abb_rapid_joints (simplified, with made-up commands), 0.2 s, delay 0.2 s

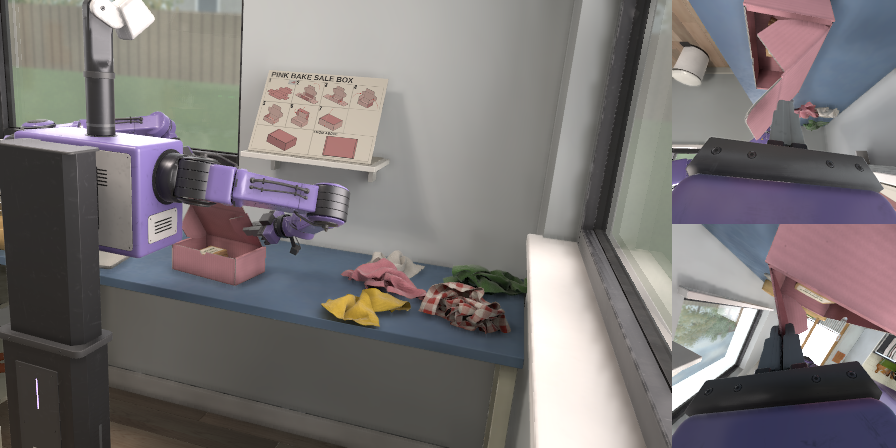R joints 75 69 80 103 3 -43 -133, 507 -147 144, 23 93 -27, -81 3 -59, 7. L joints 92 45 96 103 -45 -78 -22, 494 40 256, 0 -59 -81, 99 -13 9, 0. Torso joints 757. Base. Camera -1034 -937 629, 92 31 -25, 33 -94 7
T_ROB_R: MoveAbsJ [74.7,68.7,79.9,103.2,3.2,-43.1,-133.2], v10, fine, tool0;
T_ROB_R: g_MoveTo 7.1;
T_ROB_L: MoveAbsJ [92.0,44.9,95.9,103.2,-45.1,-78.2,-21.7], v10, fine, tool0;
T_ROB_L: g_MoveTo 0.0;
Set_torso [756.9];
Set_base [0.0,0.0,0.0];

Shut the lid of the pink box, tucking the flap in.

T_ROB_R: MoveAbsJ [73.3,68.8,81.3,103.2,2.8,-43.2,-133.4], v30, fine, tool0;
T_ROB_R: g_MoveTo 6.0;
T_ROB_L: MoveAbsJ [99.3,31.4,92.3,99.3,-42.7,-82.0,-7.0], v300, fine, tool0;
